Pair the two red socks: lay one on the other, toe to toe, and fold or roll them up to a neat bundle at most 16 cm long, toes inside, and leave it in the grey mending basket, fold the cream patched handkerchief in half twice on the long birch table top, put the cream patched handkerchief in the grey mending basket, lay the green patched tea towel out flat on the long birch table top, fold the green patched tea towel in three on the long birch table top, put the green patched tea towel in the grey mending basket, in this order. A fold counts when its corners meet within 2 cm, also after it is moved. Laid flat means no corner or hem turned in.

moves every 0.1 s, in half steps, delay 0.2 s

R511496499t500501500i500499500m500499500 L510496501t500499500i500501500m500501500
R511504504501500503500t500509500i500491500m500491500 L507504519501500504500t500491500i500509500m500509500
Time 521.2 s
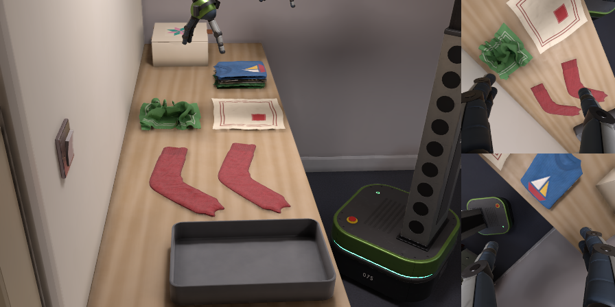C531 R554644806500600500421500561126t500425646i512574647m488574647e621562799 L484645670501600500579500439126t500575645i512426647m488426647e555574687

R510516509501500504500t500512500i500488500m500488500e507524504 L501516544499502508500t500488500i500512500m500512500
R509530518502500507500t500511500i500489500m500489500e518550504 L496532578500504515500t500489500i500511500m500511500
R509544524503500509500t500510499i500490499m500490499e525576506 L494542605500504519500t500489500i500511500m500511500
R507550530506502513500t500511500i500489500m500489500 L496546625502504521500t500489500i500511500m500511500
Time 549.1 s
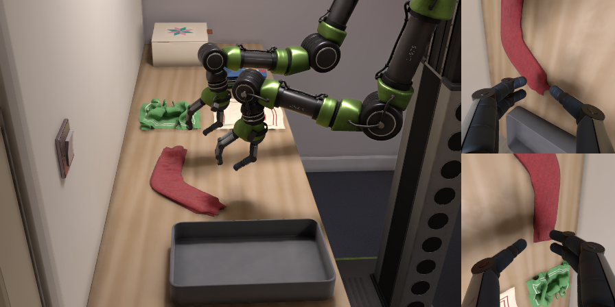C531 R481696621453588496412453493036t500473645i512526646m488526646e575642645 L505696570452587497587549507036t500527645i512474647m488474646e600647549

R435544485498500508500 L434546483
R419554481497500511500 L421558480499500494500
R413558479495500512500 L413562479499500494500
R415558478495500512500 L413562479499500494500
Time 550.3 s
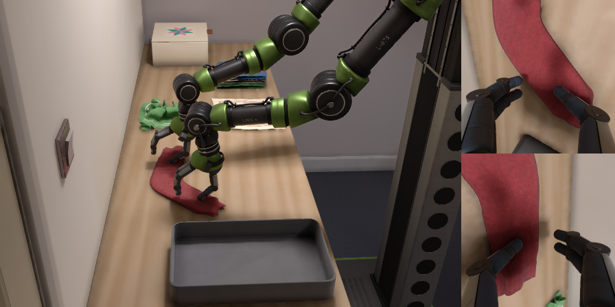C531 R453717615440580492420440496050t500466645i512533646m488533646e549626639 L478718564458591497590542506049t500534645i512467647m488467646e568635552

R534500471506476487500 L590500507500474500500
R541500464508470486500t500498500 L607500511500470500500
R546500459510468485500 L615498513500468500500
R548500455508466486500 L617498517500466500500t500502500
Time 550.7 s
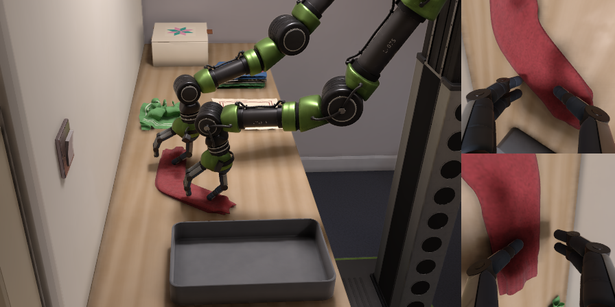C531 R456717612444582488419443487049t500467645i512533646m488533646e549626638 L487718565458591493589542515049t500533645i512467647m488467646e577640551

R550500454508466486500 L618500519500464500500
R554502450506466487500t500498501 L617500521500464500500
R557502448506464487500t500498501 L615500525500464500500
R561500445504464491500 L613500526500464500500t500502501
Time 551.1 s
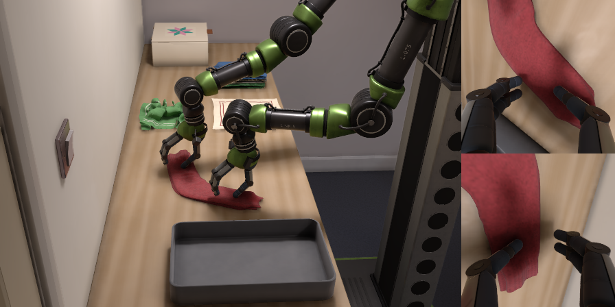C531 R464718604454587483419451469050t500466645i512533646m488533646e550625634 L506718567461591485585542532050t500534645i512467647m488467646e596646549

R567500444501462495500 L610500528500462500500
R572500441501462497500 L610500528500462500500
R575500439500462500500t500498500 L609500531502462499500
R580500434500462500500 L607500532503462501500
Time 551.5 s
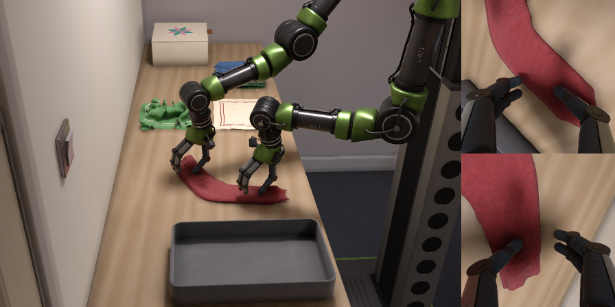C531 R474718595464590477424457450050t500466646i512533646m488533646e555628631 L525718571465590476576543549050t500534646i512467647m488467646e612648546

R582500435500462500500 L601500533503462501500
R575500442500464500500 L586500528500466500500
R563498453500470500500 L570498524500472500500t500501500
R542490468t500499500 L544492516500480500500
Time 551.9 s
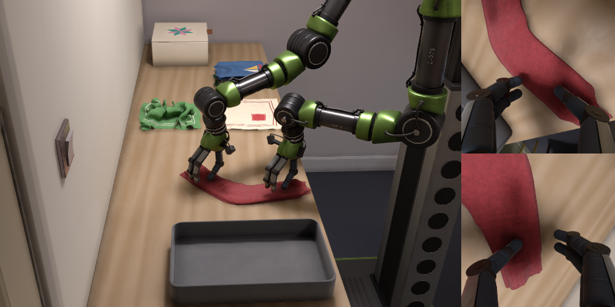C531 R487718584470591470437458434051t500465646i512533646m488533646e564634630 L543718576471591469563542565050t500534646i512467647m488467646e624648540

R523480484497492499500 L524480509500490500500t500506499i500496500m500496500
R510466501497500499500 L513468506498500501500t500514499i500489500m500489500
R508456518498506501500t500501500 L511460507498508504500t500510500
R513458541500514500500 L518464510493518509500
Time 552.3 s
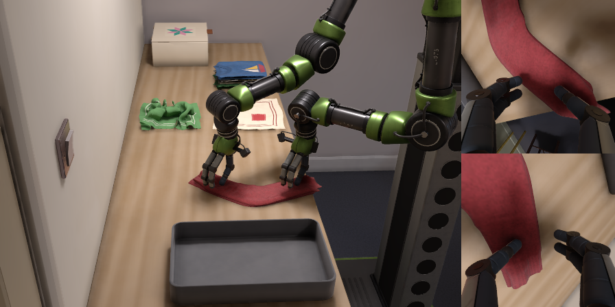C531 R496717577475591466447458427052t500465646i512533646m488533646e570636629 L552717579475590466553543573052t500536646i512466647m488466646e627648537

R519464559500522500500 L525474515491526512500
R523474575500528500500t500501500 L532484518486534515500t500499500
R526478582500532500500 L536492521484538516500t500499500
R524482588500534500500 L538496521485540518500
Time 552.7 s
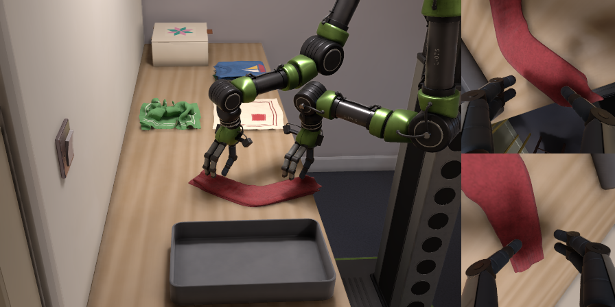C531 R497710583473591468442458430051t500465646i512533646m488533646e575640634 L555711580469588465557547567072t500546646i512457647m488457646e629647534

R525482590500534500500 L538498521485542518500
R527482589500536500500 L537498520485542518500
R529480588500536500500 L536498518487542517500
R532478590499538503500 L535504516490540518500
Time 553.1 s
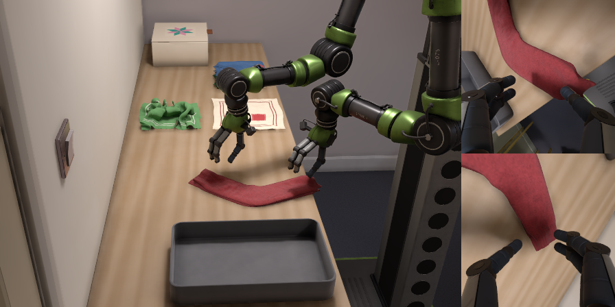C531 R501707597467591473430457443051t500466646i512533646m488533646e584644642 L560710584452581467565558548071t500545646i512456647m488456646e630646527

R538474591497540506500 L533508513491538517500
R543472593498544508500 L530514508493538516500
R546470594496546509500 L529516506495538515500
R545468592496546509500 L528518504496536514500
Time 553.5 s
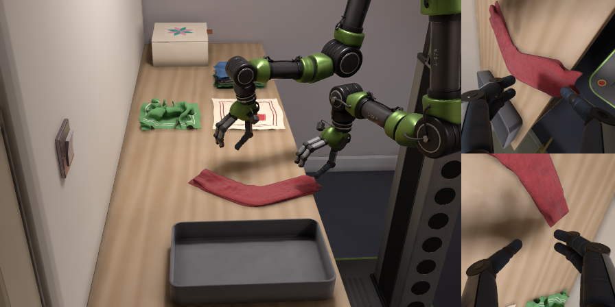C531 R506703613461590481419456460051t500466646i512533646m488533646e594647649 L566710587437573475568568528071t500545646i512456647m488456646e628645520

R542470587496544509500 L525518504498534513500
R535476570497536506500 L522514501499528510500
R525482550499526505500 L515510502498520508500
R515490529499514503500
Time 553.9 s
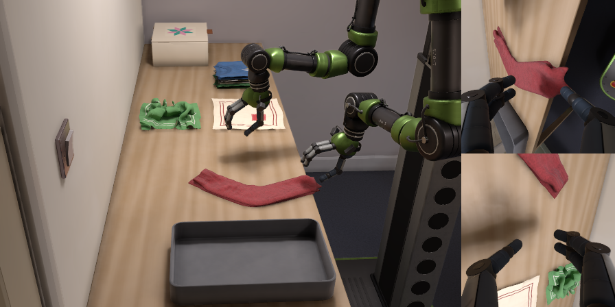C531 R513698629452587490414451484051t500466646i512533646m488533646e608649654 L570713588427567488566574511071t500545646i512456647m488456646e627643514

hold
L502500499500502500500
L502500499
hold
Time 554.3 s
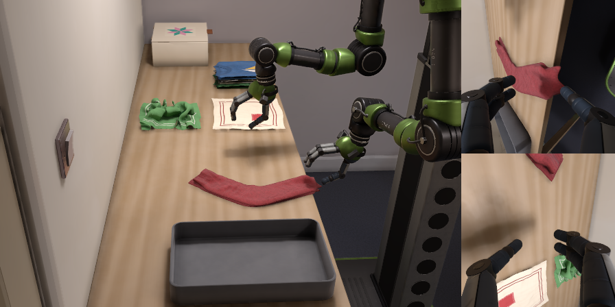C531 R516696635449586495414449494051t500466646i512533646m488533646e613648656 L572714589423564494564577505071t500545646i512456647m488456646e625642511

hold
L507516500
L512534497
L510556494
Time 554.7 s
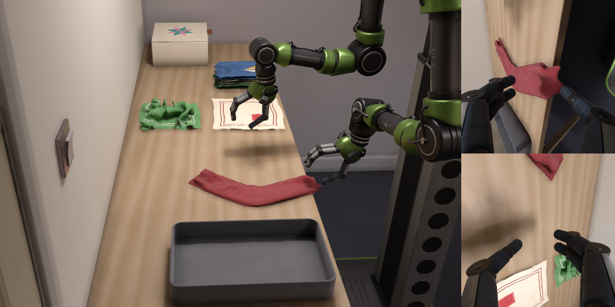C531 R516696635449586495414449494051t500466646i512533646m488533646e613648656 L572714588424564494564577504071t500545646i512456647m488456646e625642511

L500566493
L482556492
L462538495t500496500i500504500m500504500
L456516496t500495500i500505500m500505500
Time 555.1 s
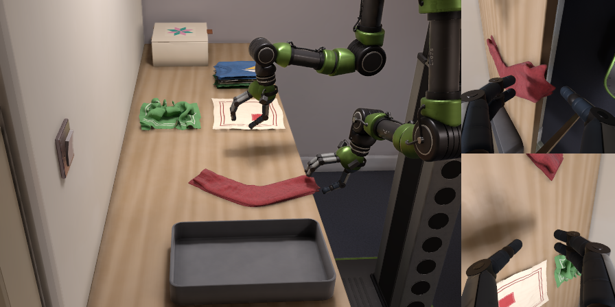C531 R516696635449586495414449494051t500466646i512533646m488533646e613648656 L573724587423564494564577504071t500545646i512456647m488456646e624642512

L459504497t500495500i500505500m500505500
L475498496t500495500i500505500m500505500
L490496499t500495500i500505500m500505500
L501494502t500495500i500505500m500505500
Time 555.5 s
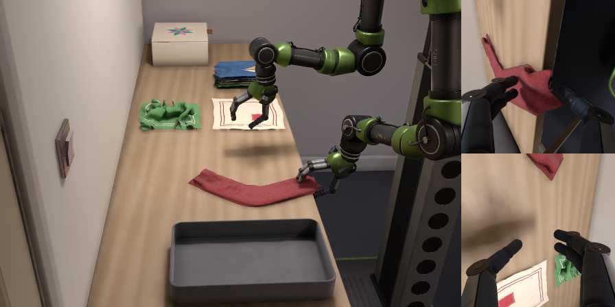C531 R516696635449586495414449494051t500466646i512533646m488533646e613648656 L565727587424564494564577504062t500540646i512461647m488461646e628643516

L505494501t500495500i500505500m500505500
L507494500t500495500i500505500m500505500
L507494500t500495500i500505500m500505500
L507494500t500495500i500505500m500505500
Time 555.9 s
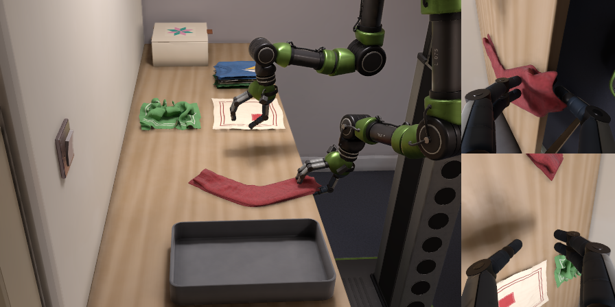C531 R516696635449586495414449494051t500466646i512533646m488533646e613648656 L565726587424564494564577504051t500535646i512466647m488466646e628643517

L507496500t500495500i500505500m500505500
L507496500t500494500i500505500m500505500
L507494500t500494500i500505500m500505500
L507494500t500494500i500505500m500505500
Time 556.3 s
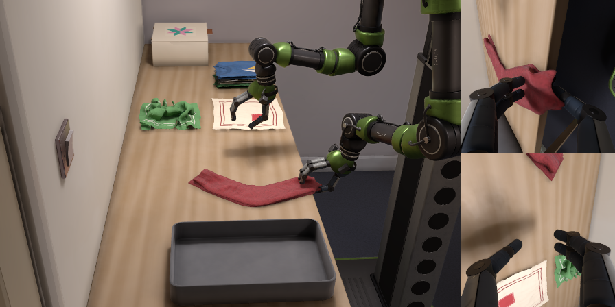C531 R516696635449586495414449494051t500466646i512533646m488533646e613648656 L566725587424564494564577504040t500529646i512472647m488472647e628643516

L507494500t500494500i500505500m500505500
L507494500t500494500i500505500m500505500
L507494500t500494500i500505500m500505500
Lt500494500i500505500m500505500
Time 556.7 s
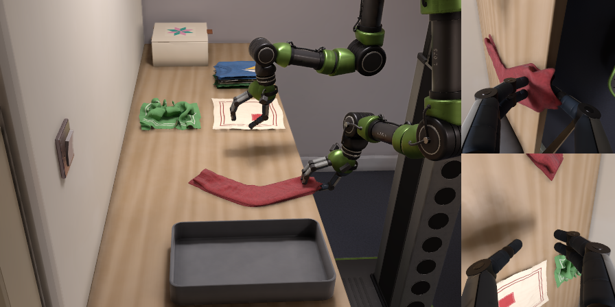C531 R516696635449586495414449494051t500466646i512533646m488533646e613648656 L567725587424564494564577504027t500521646i512477647m488477646e628643515

L505496501t500494500i500505500m500505500
L505494501t500494500i500505500m500505500
L507494500t500500499i500505500m500505500
L507494500i500505500m500505500
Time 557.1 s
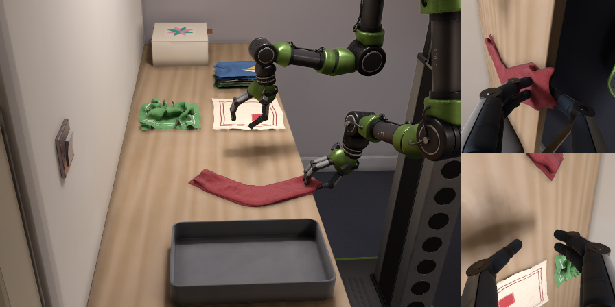C531 R516696635449586495414449494051t500466646i512533646m488533646e613648656 L568724587424564494564577504015t500515646i512483647m488483647e627643514

L507494500t500502500i500505500m500505500
L505494501i500505500m500505500
L505492501i500506500m500505500
L498478501501500495500i500506500m500505500
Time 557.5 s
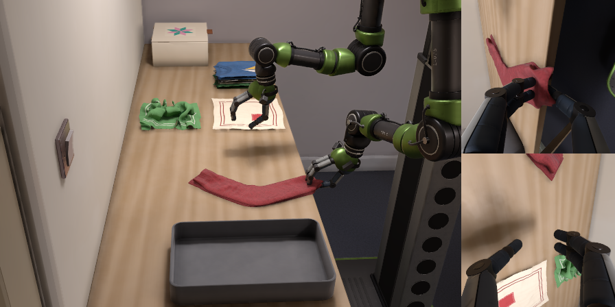C531 R516696635449586495414449494051t500466646i512533646m488533646e613648656 L569723587424564494564577504009t500515645i512489647m488489647e627643514

L486458499501500486500i500506500m500505500
L466430497502500476500i500506500m500505500
L446410495502500468500i500506500m500505500
L425400495504500463500t500498499i500502499m500501499
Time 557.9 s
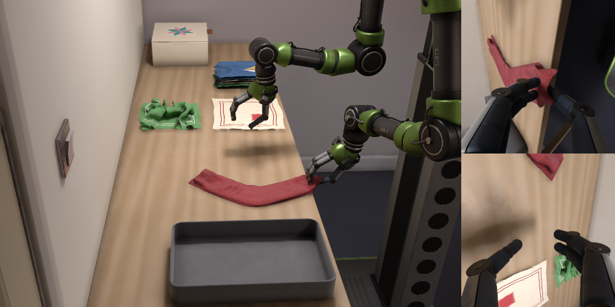C531 R516696635449586495414449494051t500466646i512533646m488533646e613648656 L568719587427568495568573505004t500516646i512495647m488494647e628642513

L408402494504500463500t500488496i500508496m500507497
L394416493507498468500t500479491i500514492m500514493
L384432492512496474500t500474487i500519489m500519490
L376456494517494478500t500476487
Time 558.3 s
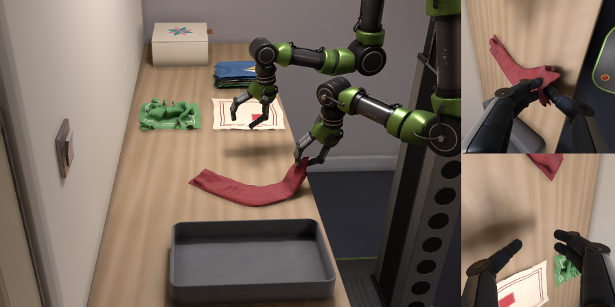C531 R516696635449586495414449494051t500466646i512533646m488533646e613648656 L555703586443582497582557506000t500513645i512498647m488497646e635644524

L371478502520492479500
L373506510518494480500
L376528518514494480500
L387544521504500479500
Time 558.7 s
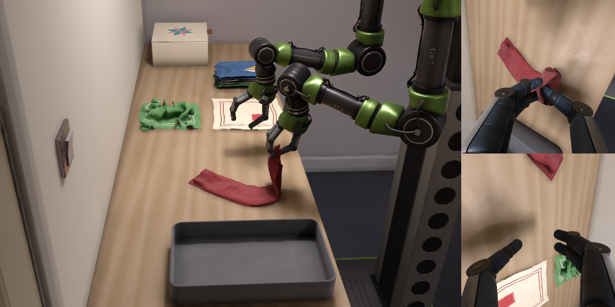C531 R516696635449586495414449494051t500466646i512533646m488533646e613648656 L534696586455589504589544514000t500512645i512498647m488498646e623648541

L397552522494504478500
L416556519490508476500
L430558516487508475500
L449558512489508474500
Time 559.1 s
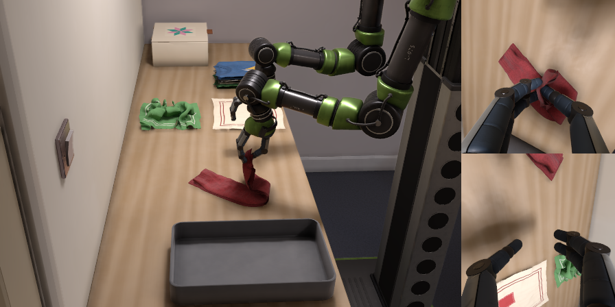C531 R516696635449586495414449494051t500466646i512533646m488533646e613648656 L515704589467594506594532515000t500512645i512498646m488498646e600647551

L463554508488508477500t500478488m500517491
L475542505493506481500t500487493i500507494m500506495
L482528501495504487500t500507499i500485500m500485500
L486514499t500521501i500471500m500471501
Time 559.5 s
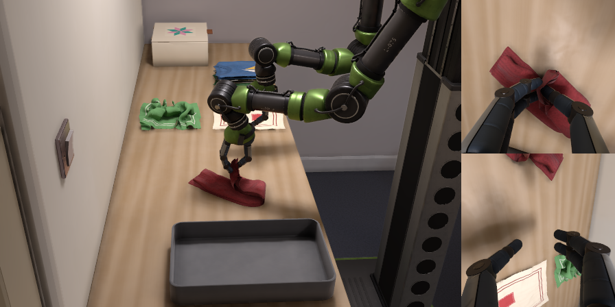C531 R516696635449586495414449494051t500466646i512533646m488533646e613648656 L506714591482598500598518508000t500512645i512498646m488498646e580640558

L489504497t500525502i500472501m500471501
L490498499t500518502i500478501m500479501
L490498499t500507500i500490500
L488496500m500497500
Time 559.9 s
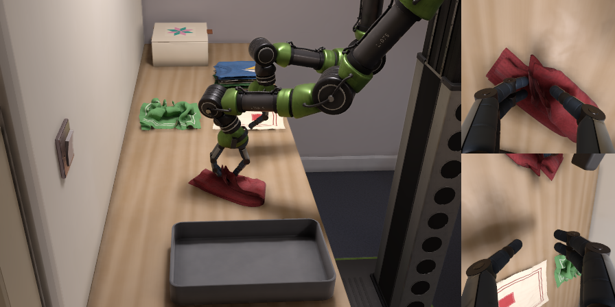C531 R516696635449586495414449494051t500466646i512533646m488533646e613648656 L503717591486599499599514507040t500531645i512473647m488473647e572636561

L487498498
L486498496
L482498497
L472496496
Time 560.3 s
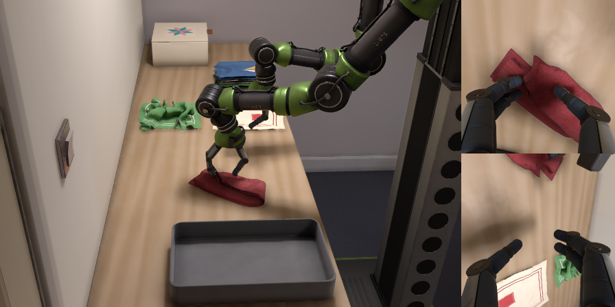C531 R516696635449586495414449494051t500466646i512533646m488533646e613648656 L501716591486599499599514507050t500534645i512467647m488467647e570635562

L463496496
L459488497
L461478497
L468460498502500503500
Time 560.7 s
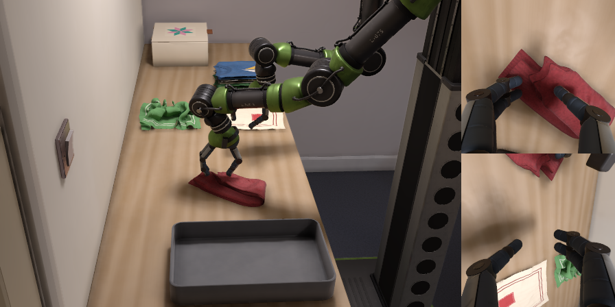C531 R516696635449586495414449494051t500466646i512533646m488533646e613648656 L496716591486599499599514507050t500534645i512467647m488467647e565631563

L480446498502498508500
L501436497502498515500
L525434499500498523500
L556442500498500532500
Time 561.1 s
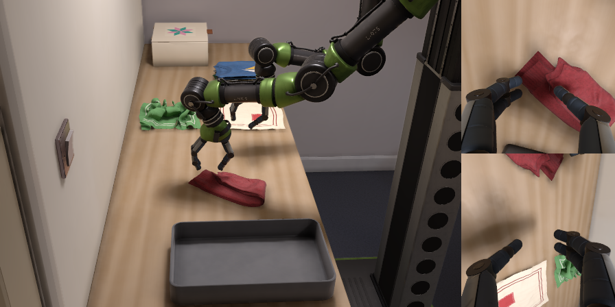C531 R516696636449586495414449494051t500466646i512533646m488533646e613648656 L490710591484599500598516508050t500534645i512467647m488467647e561628563

L578454503496500537500
L582468500494500534500
L566478501495500526500
L539486500496500516500
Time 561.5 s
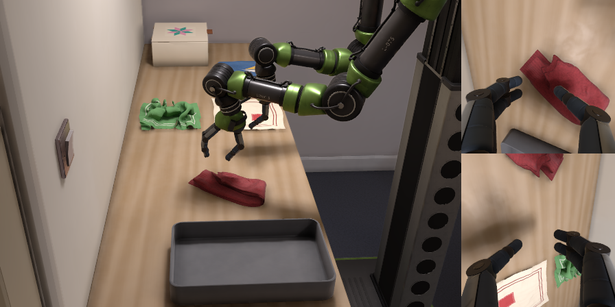C531 R516696635449586495414449494051t500466646i512533646m488533646e613648656 L499700591466594499594534508050t500534645i512467647m488467647e578639559

hold
hold
hold
hold
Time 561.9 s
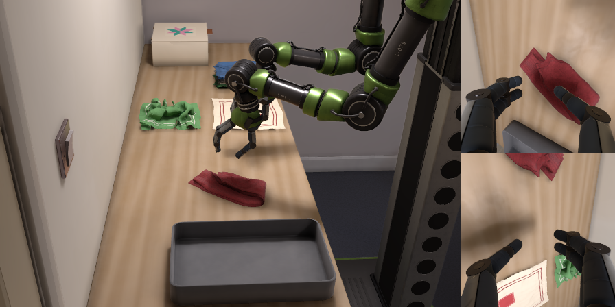C531 R516696635449586495414449494051t500466646i512533646m488533646e613648656 L505698591457590496590543507050t500534645i512467647m488467647e591644556

hold
hold
hold
L504500500
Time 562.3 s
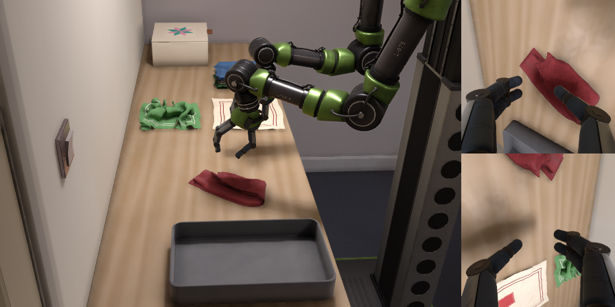C531 R516696635449586495414449494051t500466646i512533646m488533646e613648656 L505698591458590496590543507050t500534645i512467647m488467647e591645556

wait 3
L502502499502496499500t500504500i500496500m500495500
L501504497505492497500t500513500i500487500m500487500
L498506497510486497500t500521500i500480500m500479500
L498510497511480496500t500525500i500474500m500475500
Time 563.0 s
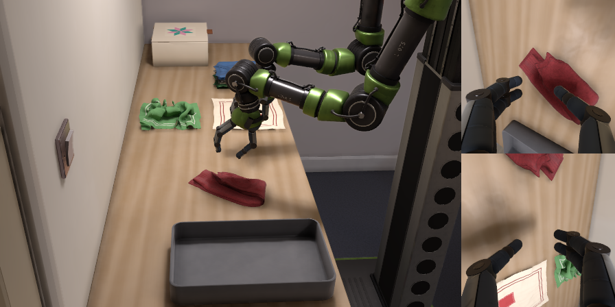C531 R516696635449586495414449494051t500466646i512533646m488533646e613648656 L505698591458591496590542507051t500535645i512466647m488467647e592645556

L498512497513474495500t500527500i500475500m500475500
L498514497514472492500t500520500i500479500m500479500
L497512495514472492500m500487499
L497512495514472492500t500505499i500494499
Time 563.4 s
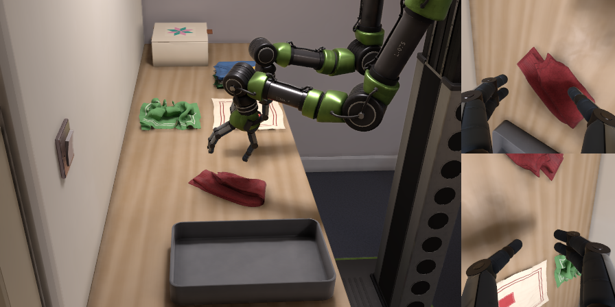C531 R516696635449586495414449494051t500466646i512533646m488533646e613648656 L505700590460592498590539519105t500562646i512440647m488440647e591644555

L497512495514472492500t500502500
L498512497515472494500
L498512497515472494500
L498514497515472494500
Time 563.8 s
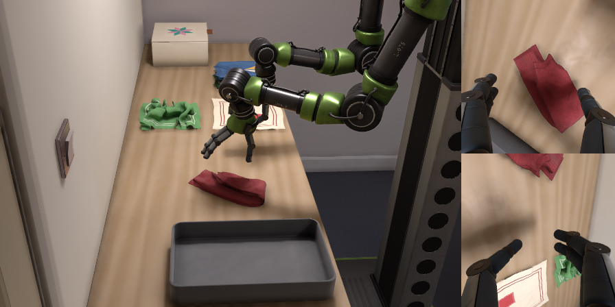C531 R516696635449586495414449494051t500466646i512533646m488533646e613648656 L504702590466594499587532537126t500574645i512427647m488427647e589644554

L497514495514474492500
L497512495514474492500
L497512495514474492500
L498512497515472494500
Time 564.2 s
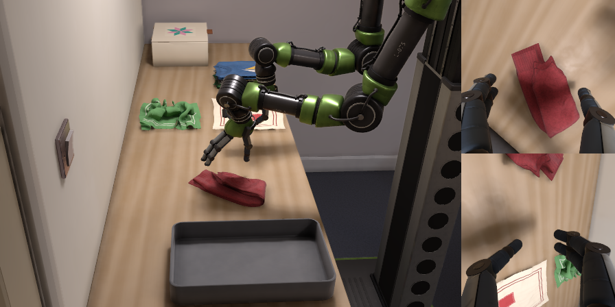C531 R516696635449586495414449494051t500466646i512533646m488533646e613648656 L503705589470595501581525553126t500575646i512427646m488427646e589644553

L500512496515472494500
L500514496515472494500
L499514494515472494500
L497514495514472492500
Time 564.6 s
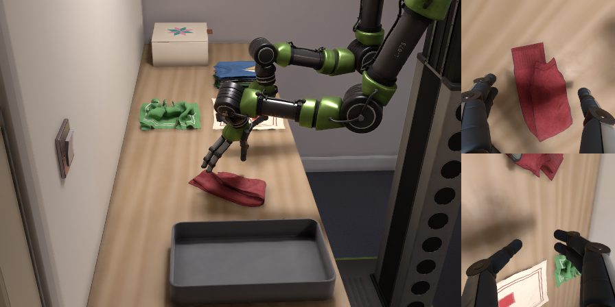C531 R516696635449586495414449494051t500466646i512533646m488533646e613648656 L503707589474596505572516567126t500574646i512427646m488427646e588644552

L498514497514472492500
L498514497514474492500
L498518497513478495500
L500524496510484497500
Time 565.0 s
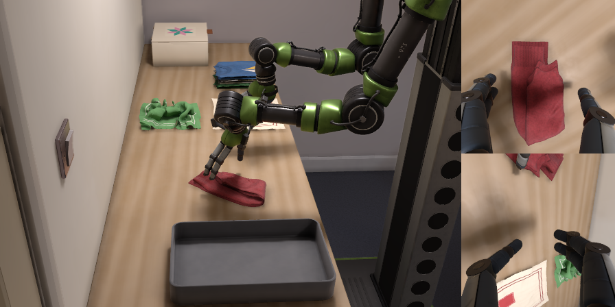C531 R516696635449586495414449494051t500466646i512533646m488533646e613648656 L502710588477597509560507579126t500574646i512427646m488427646e588644551

L501530497
L502536499
L501536502
L503536501t500496500i500505500m500505500
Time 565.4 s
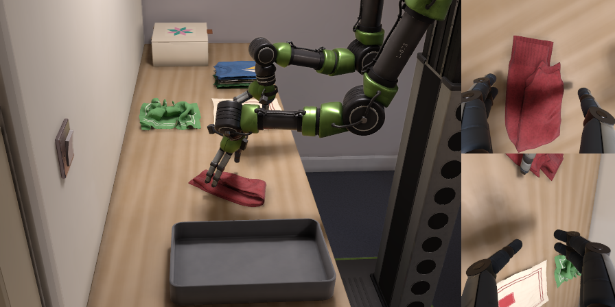C531 R516696635449586495414449494051t500466646i512533646m488533646e613648656 L502714588479597512551500586126t500574646i512427646m488427646e588644550

L502528499t500488500i500513500m500513500
L501520497i500512500m500512500
L500510496t500489500i500512500m500511500
L500504496t500490500i500510500m500510500
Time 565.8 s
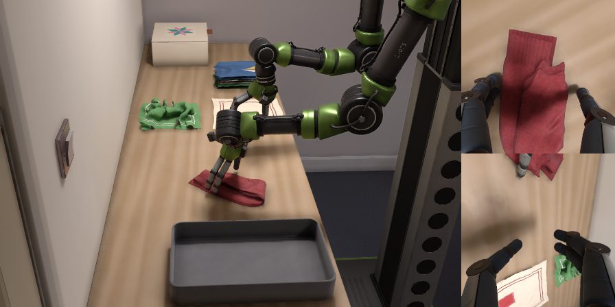C531 R516696635449586495414449494051t500466646i512533646m488533646e613648656 L502720588479597512551500586120t500570646i512432647m488433647e587644550

L500500496t500491500i500505500m500505500
L500500496t500497500i500505500m500505500
L499500494t500497500
Lt500491500i500508500m500508500
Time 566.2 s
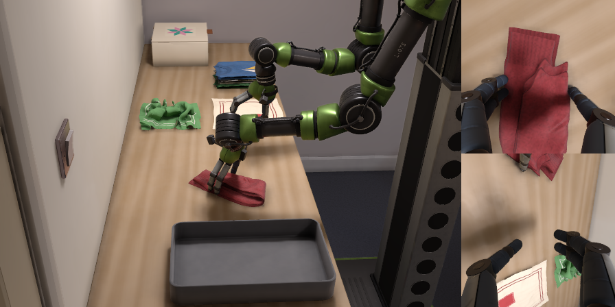C531 R516696635449586495414449494051t500466646i512533646m488533646e613648656 L501722587479597512551500586094t500556646i512445647m488445647e586644550

L499498494t500480499i500515500m500516500
L500498496t500476498i500519499m500520499
L499498494t500484498
Lt500490498i500513499m500513499
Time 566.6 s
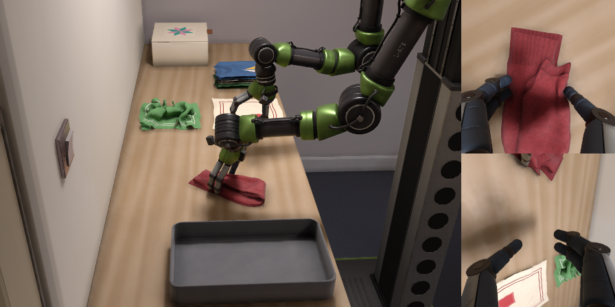C531 R516696635449586495414449494051t500466646i512533646m488533646e613648656 L501722586479597512551500586077t500547646i512453647m488452647e586643550

L497498495t500494499i500509499m500509499
Lt500499500i500505500m500505500
L499498494t500504502i500500501m500500501
L500498496t500504502m500499501
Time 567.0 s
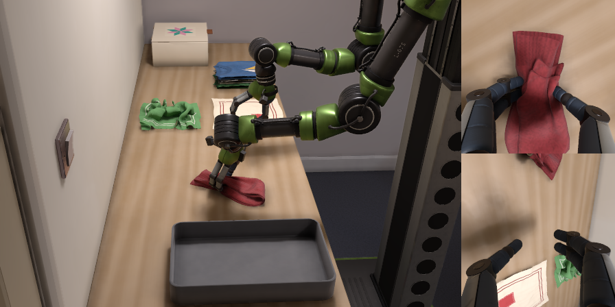C531 R516696635449586495414449494051t500466646i512533646m488533646e613648656 L501722585479597512551500586042t500529644i512470646m488470646e585643550

Lt500509502i500492502m500492502
L503494501t500518501i500481501m500481501
L504488502t500525500i500474500m500474500
L504480502t500520499i500478499m500478499
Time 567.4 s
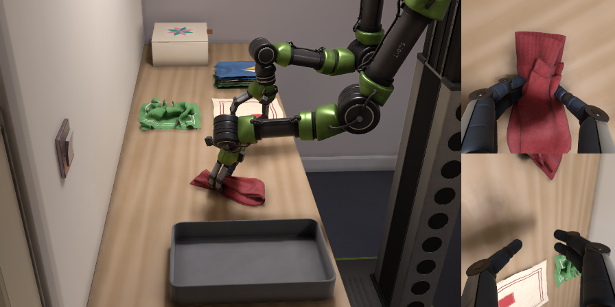C531 R516696635449586495414449494051t500466646i512533646m488533646e613648656 L500721585479597512551500586047t500534646i512469647m488469647e585643549

L504464502t500512499
L505450501497502502500t500496499i500504499m500504499
L507444500490510503500t500489500i500511500m500511500
L512448500482518506500t500488500i500511500m500512500
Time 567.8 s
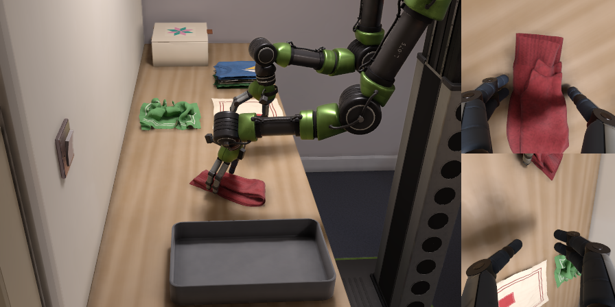C531 R516696635449586495414449494051t500466646i512533646m488533646e613648656 L500719585479597512551500586096t500557646i512444647m488444647e586644549

L514456501476528507500t500488500i500512500m500512500
L519462500473532509500t500488500i500512500m500512500
L521466499471534510500t500489500i500512500m500511500
L522466501469534511500t500494500i500505500m500505500
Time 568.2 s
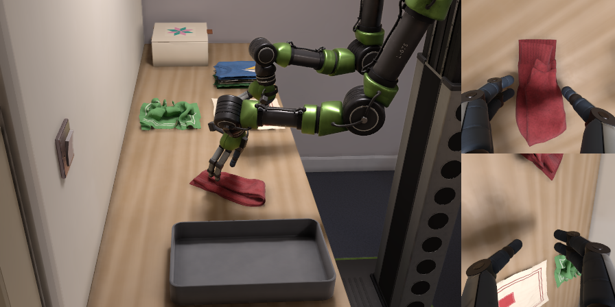C531 R516696635449586495414449494051t500466646i512533646m488533646e613648656 L502710585477597506558509581073t500545646i512455647m488456647e589644550

L522468501468536509500i500502500m500502500
L521466499468534509500t500493499i500505499m500505499
L521468499468534509500t500485497i500512498m500512498
L521468499471532510500t500496500i500503500m500503500
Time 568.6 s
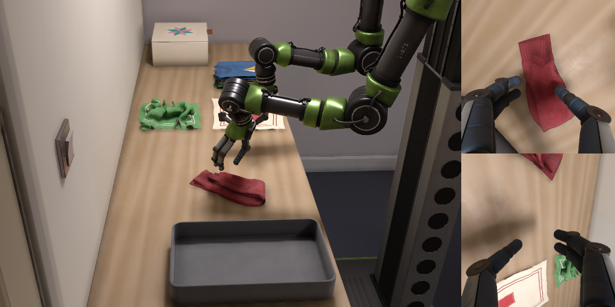C531 R516696635449586495414449494051t500466646i512533646m488533646e613648656 L505704585471595495572526564054t500536646i512465647m488465647e591645552

L518474499476528507500t500504501i500498501m500498501
L513480499482520506500
L507488500490512503500
hold
